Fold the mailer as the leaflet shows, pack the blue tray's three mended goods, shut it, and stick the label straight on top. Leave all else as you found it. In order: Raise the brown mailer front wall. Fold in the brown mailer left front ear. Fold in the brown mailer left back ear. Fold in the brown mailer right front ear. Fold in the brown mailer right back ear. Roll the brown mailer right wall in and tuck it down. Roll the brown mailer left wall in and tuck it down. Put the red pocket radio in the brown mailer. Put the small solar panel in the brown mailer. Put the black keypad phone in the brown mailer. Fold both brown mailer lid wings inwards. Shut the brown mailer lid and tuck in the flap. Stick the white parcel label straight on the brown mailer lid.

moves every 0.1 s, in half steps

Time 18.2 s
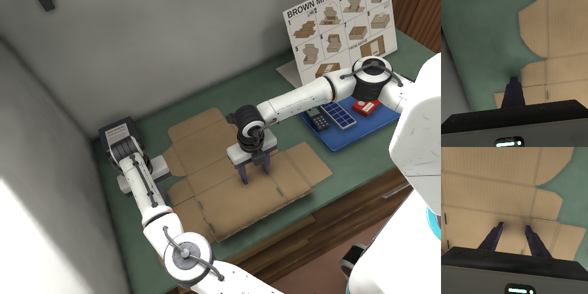C555 R497705362500600501589500546062e568635383 L425702345500600500589500545000e467637282

hold
L496506503
L496508503
L496508503
hold
hold
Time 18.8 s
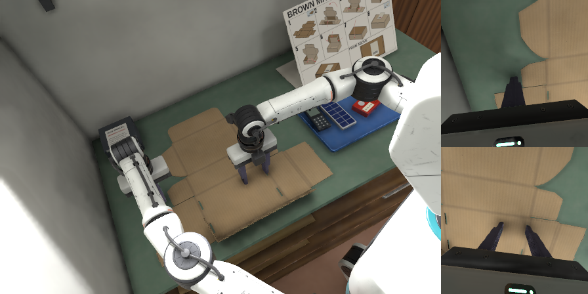C555 R497705362500600501589500546062e568635383 L425703345500600500589500545000e467637283

L502520508
L505532515
L512524516500502500500
Re500516502 L517510515e500494500
L512508510
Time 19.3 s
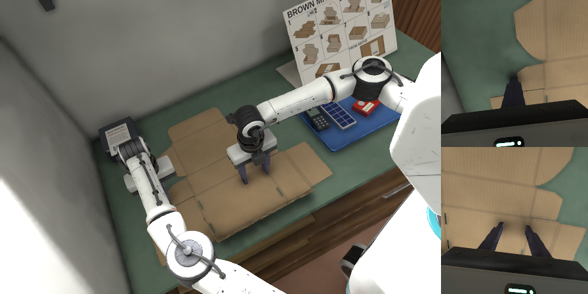C555 R497705362500600501589500546062e568635383 L427706347499600500589501545000e467638283

L510506508
L510500508
L510492508
L510482508
L512476510
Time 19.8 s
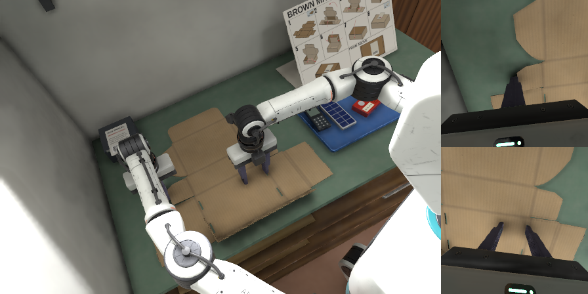C555 R497705362500600501589500546062e569634383 L428703347498600500589502545000e467637283

L517470513
L521464514
L528462519
L535466521
L542472524
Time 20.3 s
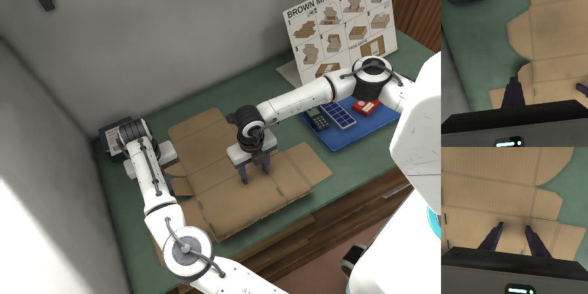C555 R497705362500600501589500546062e568635383 L433692350498600500589502545000e468632283

L546480525
L548492527
L545496527
L545506527
L542516526500500498500e507498513
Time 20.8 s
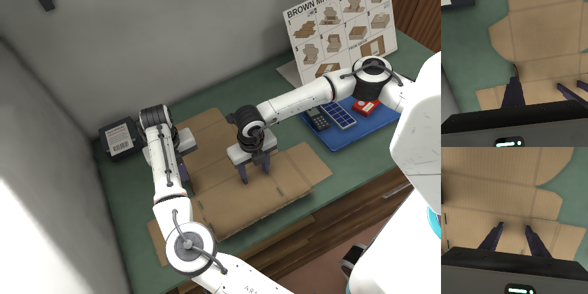C555 R497705362500600501589500546062e568635383 L445690356499600500589501545000e469630285

L537530523
L533538520
L526550517
L517554513
L508550509
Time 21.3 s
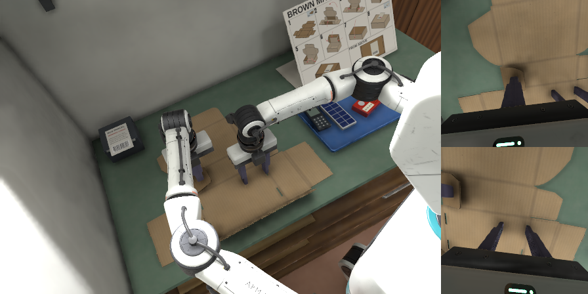C555 R497705362500600501589500546062e568635383 L454700361500600500589500545000e470634287

L503542504
L498530502
L500518498
L514502477
L531484453498500498540e468482445
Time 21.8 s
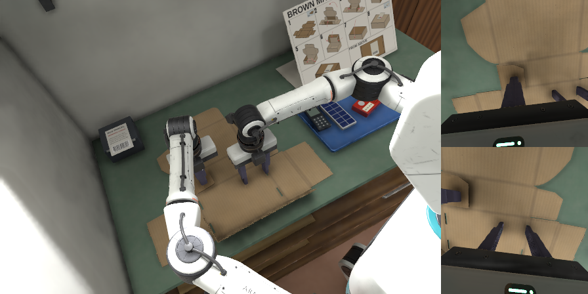C555 R497705362500600500589500546062e568635383 L457703358499600501589500545000e468636285

L538474439498500498540e466478438
L536476439498500498540e472480436
L533498444498500498540
L526518450498500498540
L515532466498500498520
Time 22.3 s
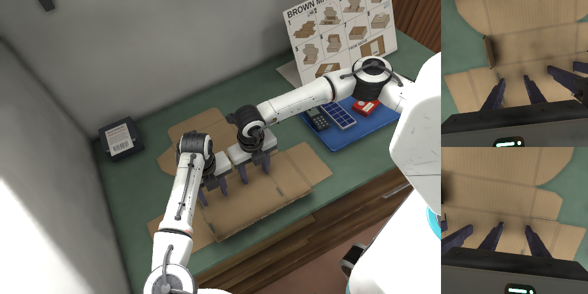C555 R497705362500600501589500546062e568635383 L467702342499600500589501545054e461633268

R500532500500498500460 L505542485
R502504500502500500460 L502546498
R508472500504500501460 L498542500500500498500
R539460500505498505500 L498542500
R566468501505500503460
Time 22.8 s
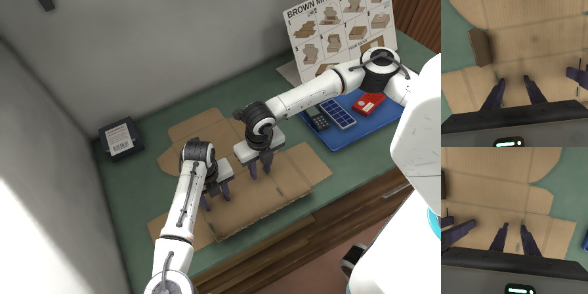C555 R503700361497600504589501546024e572631386 L467705341499600501589500545054e460636267

R549488502502500500465
hold
R498504502500500498500
hold
hold
hold
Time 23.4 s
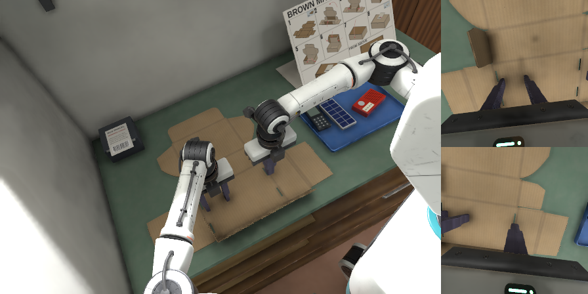C555 R507698361497600505589500546000e577629390 L467705341499600500589500545054e460636267

hold
hold
R495506505
R493506506
hold
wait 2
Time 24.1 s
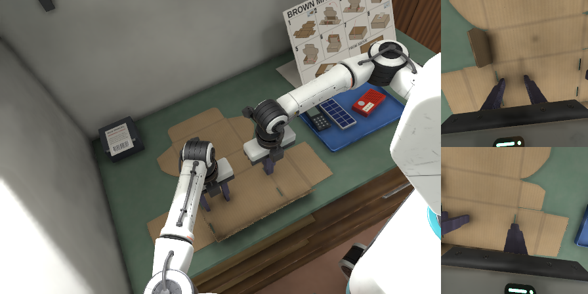C555 R507699362497600505589500546000e577629390 L467705341499600500589500545054e460636267

R543504501502500500500
R589504498507502503500
R607504492507502503500e576482539
R603502485507500503500
R598504469504500501500
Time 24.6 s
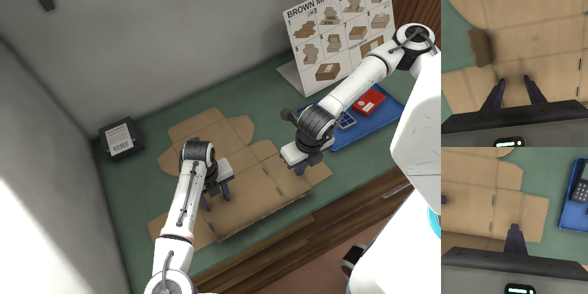C555 R529699359493599511589501545000e592626397 L467705341500600500589500545054e460636267

R593506454504500501500
R576508435506502501500
R555514419506502501500
R508518421506500501500
R464518434504500499500e407494448
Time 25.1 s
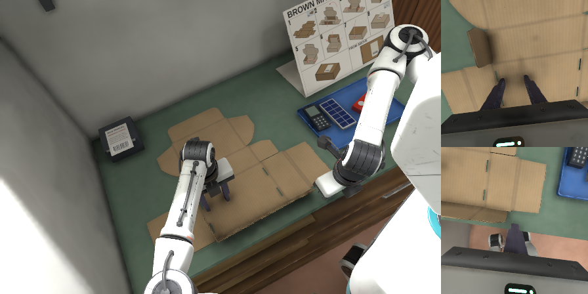C555 R544701339490598518589500545000e587624395 L467705341499600500589500545054e460636267

R436514460502500500500
R429512490500500500500
R444510524
R461508547
R467506558
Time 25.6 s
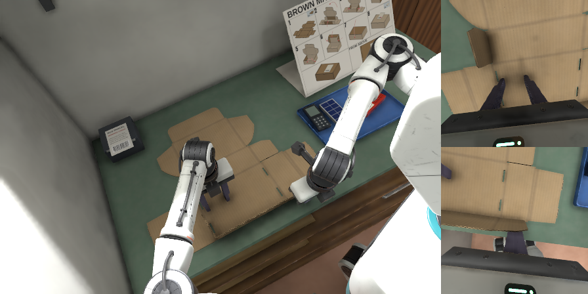C555 R530704342491598519589500545000e578625389 L467705341499600500589500545054e460636267

R467502558
R459500549
R451498539
R443498522
R440498506
